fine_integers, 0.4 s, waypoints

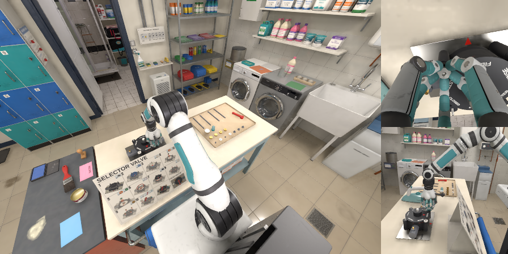R 654 18 95, -1 1 -100, 89 45 0, 17, tips 0 -18 146, 17 -7 146, 10 13 146, -10 13 146, -16 -5 147. Base. Head -33 44. Camera 12 142 856, 59 -39 -70, -55 -83 0
65408,1796,9528,-16443,-26646,-36,1739,0,-1779,14602,1672,-663,14645,974,1257,14624,-973,1318,14624,-1611,-541,14657,0,0,0,-5842,7765

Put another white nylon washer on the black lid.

65405,1812,9531,-16440,-26642,-39,2066,0,-1974,14616,1852,-574,14622,969,1351,14619,-977,1417,14624,-1702,-536,14646,-10,-18,-1,-5839,7765
